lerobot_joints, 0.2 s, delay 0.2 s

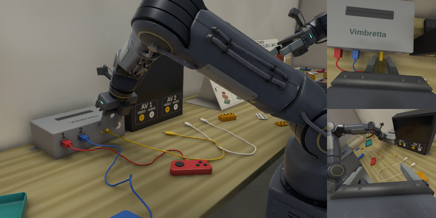R joints 5 -10 -2 128 53 59 90, 343 -99 270, 29 86 -42, 85 -44 -30, 110. L joints 48 43 51 91 105 -46 38, 593 359 67, 46 6 -88, 13 -99 0, 31. Torso joints 427. Camera -126 736 365, 74 -61 -29, -63 -77 1
{"right_j1.pos": 4.9, "right_j2.pos": -10.0, "right_j3.pos": -1.9, "right_j4.pos": 127.8, "right_j5.pos": 53.1, "right_j6.pos": 59.1, "right_j7.pos": 90.0, "right_grip.pos": 100, "left_j1.pos": 47.9, "left_j2.pos": 42.7, "left_j3.pos": 51.2, "left_j4.pos": 90.9, "left_j5.pos": 105.1, "left_j6.pos": -46.1, "left_j7.pos": 37.8, "left_grip.pos": 29, "t1.pos": 427.2}

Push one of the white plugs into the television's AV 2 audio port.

{"right_j1.pos": 4.9, "right_j2.pos": -10.1, "right_j3.pos": -1.9, "right_j4.pos": 127.7, "right_j5.pos": 53.1, "right_j6.pos": 59.1, "right_j7.pos": 90.2, "right_grip.pos": 100, "left_j1.pos": 44.1, "left_j2.pos": 37.7, "left_j3.pos": 51.8, "left_j4.pos": 100.3, "left_j5.pos": 102.2, "left_j6.pos": -44.9, "left_j7.pos": 47.6, "left_grip.pos": 29, "t1.pos": 426.4}
